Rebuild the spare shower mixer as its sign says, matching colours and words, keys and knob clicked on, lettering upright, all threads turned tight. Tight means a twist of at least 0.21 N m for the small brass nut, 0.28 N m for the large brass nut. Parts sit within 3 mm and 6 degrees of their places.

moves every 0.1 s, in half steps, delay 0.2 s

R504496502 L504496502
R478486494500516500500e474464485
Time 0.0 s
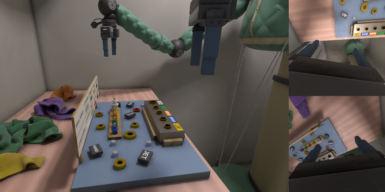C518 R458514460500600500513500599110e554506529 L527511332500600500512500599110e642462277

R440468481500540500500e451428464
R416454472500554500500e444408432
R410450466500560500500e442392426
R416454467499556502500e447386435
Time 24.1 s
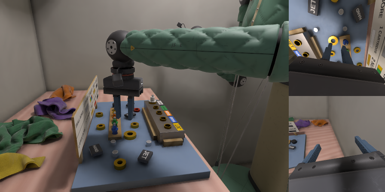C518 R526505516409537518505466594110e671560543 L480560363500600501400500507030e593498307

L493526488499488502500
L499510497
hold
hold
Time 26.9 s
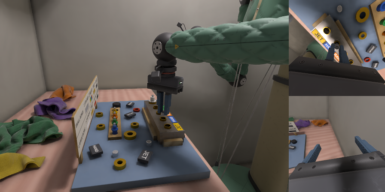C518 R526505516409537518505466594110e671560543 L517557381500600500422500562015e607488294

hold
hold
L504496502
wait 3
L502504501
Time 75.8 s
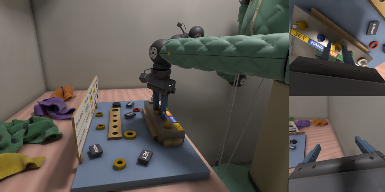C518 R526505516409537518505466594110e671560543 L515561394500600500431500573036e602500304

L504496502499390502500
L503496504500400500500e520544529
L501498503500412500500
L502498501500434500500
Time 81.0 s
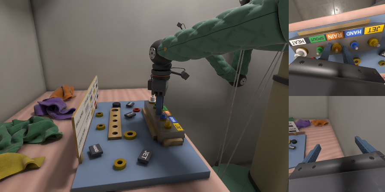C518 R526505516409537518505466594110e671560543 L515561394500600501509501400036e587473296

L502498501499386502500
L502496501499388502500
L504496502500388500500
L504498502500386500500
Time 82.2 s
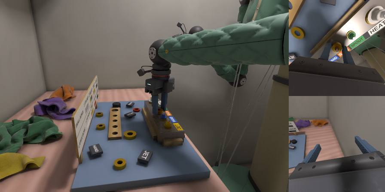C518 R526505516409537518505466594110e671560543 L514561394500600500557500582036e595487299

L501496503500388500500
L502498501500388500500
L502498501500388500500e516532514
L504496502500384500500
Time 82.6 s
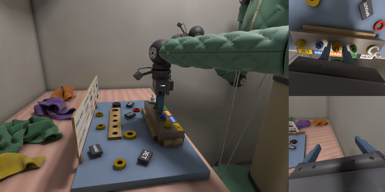C518 R526505516409537518505466594110e671560543 L515561394500600500465500594036e599494301

L503496504499386502500
L504498502499384502500
L501498503500382500500
L502496501500394500500
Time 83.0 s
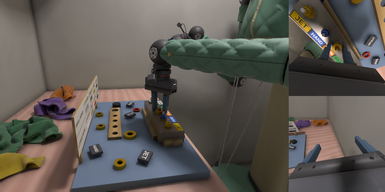C518 R526505516409537518505466594110e671560543 L515561394500600500406500535036e604503305

L502498501498406499500
L502498501498430499500e511532523
L501498503499454502486
L503496504499488502500
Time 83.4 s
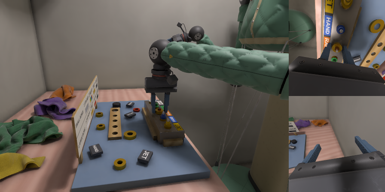C518 R526505516409537518505466594110e671560543 L514561394500600500404500473036e609512311

L504496502500518500500
L500496500500554500500
L502496501500584500500
L502496501500606500500
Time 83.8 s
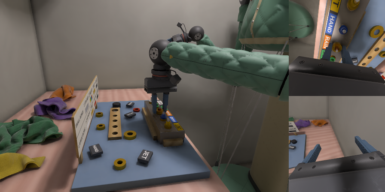C518 R526505516409537518505466594110e671560543 L515562394500600500400500496029e608511310

L502496501500616500493
L502496501500618500500
L502496501500618500500
L502496501500616500500e471454482
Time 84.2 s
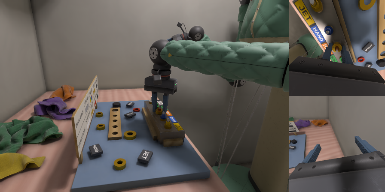C518 R526505516409537518505466594110e671560543 L515562394500600500430500571029e603501304

L500496500500616500500
L500496500500618500500
L502496501500616500500
L502496501500616500500
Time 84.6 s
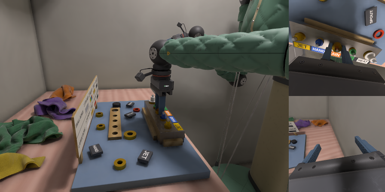C518 R526505516409537518505466594110e671559543 L515562394500600500509500600029e598492301

L501496503500614500500
L501496503500614500500
L501496503500612500500
L501496503500614500500
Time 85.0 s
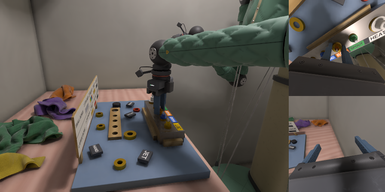C518 R526505516409537518505466594110e671560543 L515562394500600500580500560029e594486299

L501496503500616500500
L504496502500614500500
L504496502500612500500
L504496502500614500500
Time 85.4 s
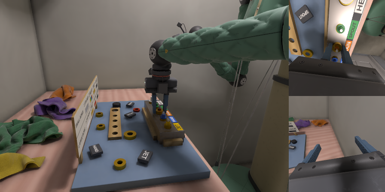C518 R526505516409537518505466594110e671559543 L514562394500600500598500479029e591481297

L504496502500616500500
L504496502500614500500
L504496502500614500500e480478500
L504496502500614500500
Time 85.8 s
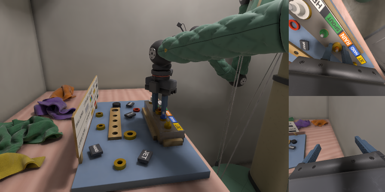C518 R526505516409537518505466594110e671559543 L514562394500600500557500418029e589476297

L504496502500616500500
L504496502500614500500
L504496502500606500500
L504496502500594500500
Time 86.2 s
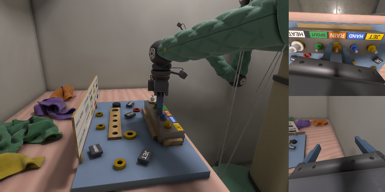C518 R526505516409537518505466594110e671560543 L514562394500600500468500405029e586472296

L504496502500576500500
L502496501500554500500
L501496503500532500500
hold
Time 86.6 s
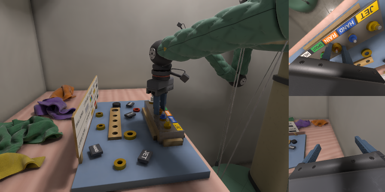C518 R526505516409537518505466594110e671560543 L515562394500600500431500427030e585470296

hold
L504496502500504500510
L504496502500504500507
hold
hold
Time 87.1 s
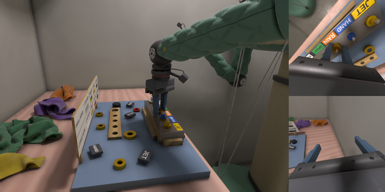C518 R526505516409537518505466594110e671560543 L515562394500600500428500431029e585470296

hold
hold
hold
hold
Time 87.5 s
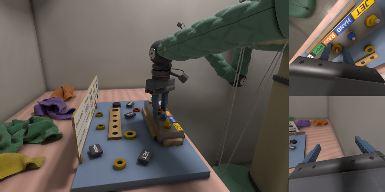C518 R526505516409537518505466594110e671560543 L515562394500600500427500432036e585470296

Le492494503
Le483482503
Le481476502
Le480478504
Le479474503
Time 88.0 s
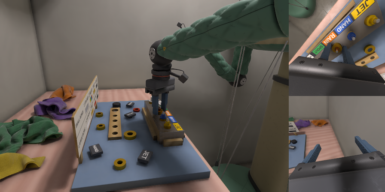C518 R526505516409537518505466594110e671560543 L515562394500600500427500432036e583466296

Le481476502
Le480474504
Le480476506
Le478472505
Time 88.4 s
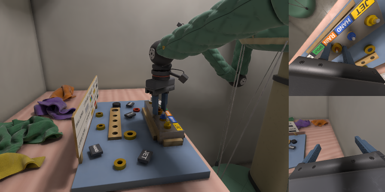C518 R526505516409537518505466594110e671560543 L515562394500600500427500432036e579460296

Le480476506
L501496503e484484506
Le489492506
hold
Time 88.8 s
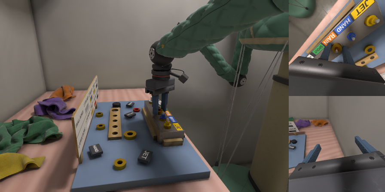C518 R526505516409537518505466594110e671560543 L515562394500600500427500432036e576455296

hold
hold
L502480501
L502460501500498500500
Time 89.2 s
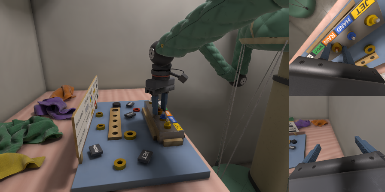C518 R526505516409537518505466594110e671559543 L515562394500600500427500432036e575454297

L492446498498486499500
L479442497498466499500
L469460496497436496500
L457480493496406494508
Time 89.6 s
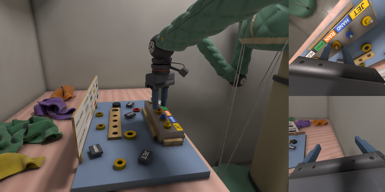C518 R526505516409537518505466594110e671559543 L512552393501600500436500423036e576451295

L452494493497392492500e473510520
L453498491499386493500
L455502492501388494500
L457504493502388492500
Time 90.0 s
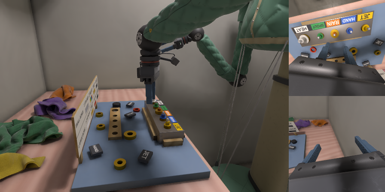C518 R526506516409537518505466594110e671560543 L503550392506600500497500400044e573453298

L455504492503386493500e490516511
L453506491504388495500e494514508
L455508492506390496500e497514505
L455510492508386497500e500516504
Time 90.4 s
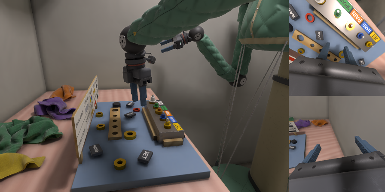C518 R526505516409537518505466594110e671560543 L492552389508599510579500439044e572456299

L455510492507386499500e503516504
L457512493506388501500e503516504
L461512495507396503500e503518504
L463512494507400503500e499520506
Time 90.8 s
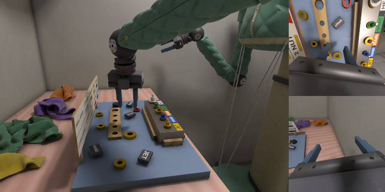C518 R526505516409537518505466594110e671559543 L482555388497598518598500518044e573458299

L465512495505404504500e496520509
L465512495504404506500e491524514
L465514495504404506500e487526518
L465516495503406508500
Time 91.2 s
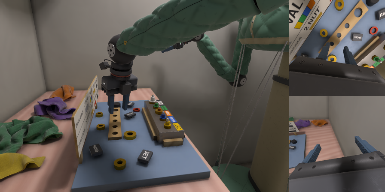C518 R526505516409537518505466594110e671560543 L473558386481597514561500579044e573462300

L467516495501406507500
L469522494501422507500
L468526494499440506500
L479520497499464502500
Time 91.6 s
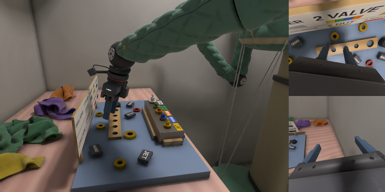C518 R526505516409537518505466594110e671560543 L466562385473596501505500600044e570469305

L491506500
hold
hold
hold
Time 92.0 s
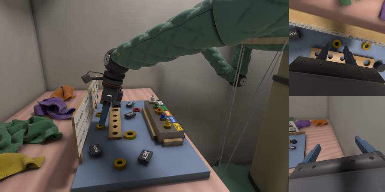C518 R526505516409537518505466594110e671560543 L462567384472596495483500599044e568472308

hold
L497508501
L494520499
L494526499
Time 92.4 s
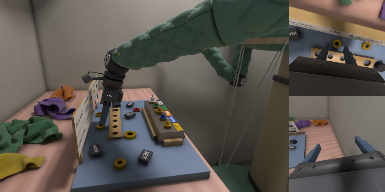C518 R526505516409537518505466594110e671560543 L462567384472596495484500599044e568472308

L496522500499500502478e489510515
L497512501
hold
hold
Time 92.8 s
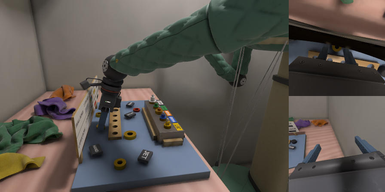C518 R526505516409537518505466594110e671560543 L460572383471596495484500599036e567474310

L504494502
L510480502500498500492
L521462503500492500500
L547442502500474500500
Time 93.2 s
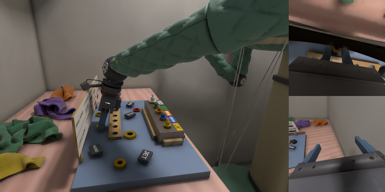C518 R526505516409537518505466594110e671560543 L462570384471596495482500598029e567474310

L575428500500454500500
L598430498500442500500e531480468
L611438495500436500500e532480469
L618450494500434500500e535488472
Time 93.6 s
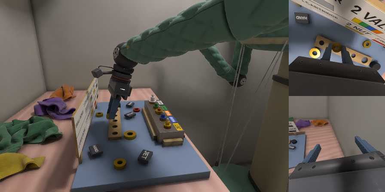C518 R526505516409537518505466594110e671560543 L476558383474596487455500589029e574469303

L620462494501432498500e537492473
L624474494501432498500e535494477
L622482493498436499500
L599500496498454499500
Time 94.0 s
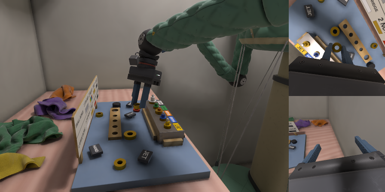C518 R526505516409537518505466594110e671560543 L501550381483596476417499556029e583466296

L571514496501472498500
L538514500501488498500
L515506501
hold
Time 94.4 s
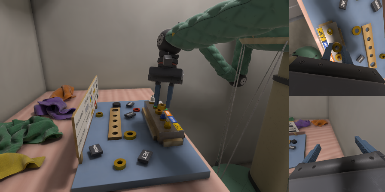C518 R526505516409537518505466594110e671560543 L517552380489596473407500536029e588466293

hold
hold
L501504503
L501512503
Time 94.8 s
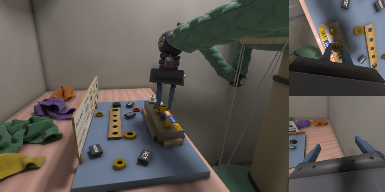C518 R526505516409537518505466594110e671560543 L517552380490596473407500536029e588466293

L501522503
L501526503
L502524501
L504516502
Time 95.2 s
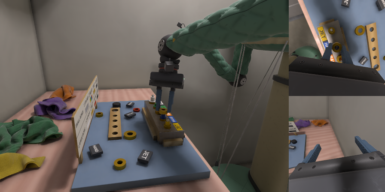C518 R526505516409537518505466594110e671560543 L516557380490596473407500536029e588469294

L504506502
hold
hold
hold
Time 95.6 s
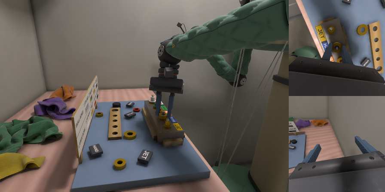C518 R526505516409537518505466594110e671560543 L516559380490596473407500536029e588470294

L502502501
L502506501
L502504501
hold
hold
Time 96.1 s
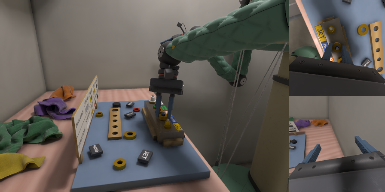C518 R526505516409537518505466594110e671560543 L516560380490596473407500536029e588470295

L502498501499498502510
L502496501502498501507
L502496501508492497500
L504496502518482495500e505488494
L503498504532468493500
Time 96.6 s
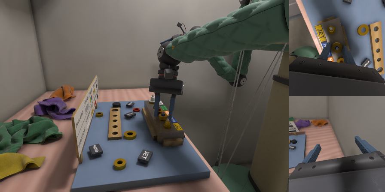C518 R526505516409537518505466594110e671560543 L516560380491596474406500534039e588470294

L503498504543452494500
L503498504532436497500
L501496503515426501500
L503498504504438500500
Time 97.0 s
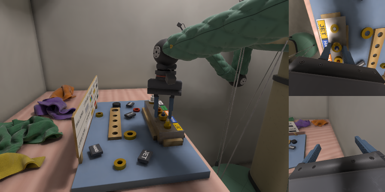C518 R526505516409537518505466594110e671560543 L517561380499600496400500506036e594466290

L502498501502458501486
L504498502500490500500
L502496501500518500500e493496501
L501496503499554502500
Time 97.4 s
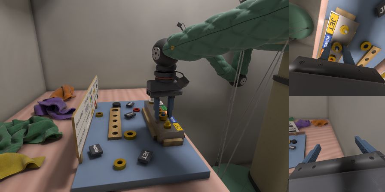C518 R526505516409537518505466594110e671560543 L517561381500600500405500468030e595467290

L501496503499582502500
L501496503500600500493
L502496501500608500500e488488501
L502496501500610500500
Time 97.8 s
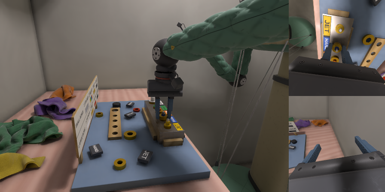C518 R526505516409537518505466594110e671560543 L517561381500600500402500521029e594466290

L502496501500610500500
L504498502500608500500
L504498502500610500500
L504498502500608500500e490492502
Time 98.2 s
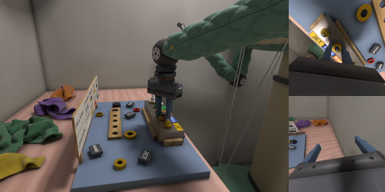C518 R526505516409537518505466594110e671560543 L516561381500600500449500586029e593463290

L504498502500608500500
L504498502500610500500
L504498502500610500500e488488503
L504498502500608500500
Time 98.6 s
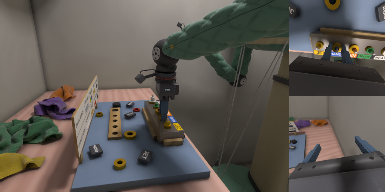C518 R526505516409537518505466594110e671560543 L516561381500600500517500599029e591461290

L502498501500608500500
L502498501500610500500
L502498501500608500500
L502498501500608500500
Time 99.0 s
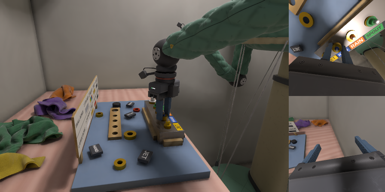C518 R526505516409537518505466594110e671560543 L517561381499600500589500546029e590459290

L502500501500610500500
L502500501498610499500e488492503
L502500501498610499500
L502500501500608500500
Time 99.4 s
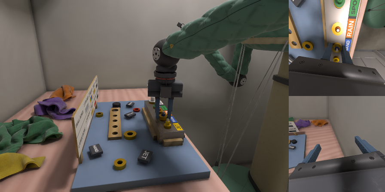C518 R526505516409537518505466594110e671560543 L517561381500600500594500467029e589457290

L502500501500610500500
L502500501498610499500
L502500501500608500500e487492505
L502500501500610500500
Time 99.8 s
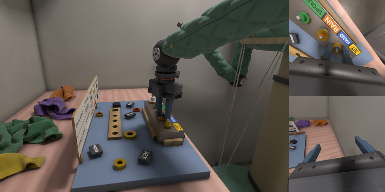C518 R526505516409537518505466594110e671560543 L517561381500600500541500409029e588455290

L502500501498608499500
L502500501500602500500
L502500501499594502500
L502500501499572502500e489494506
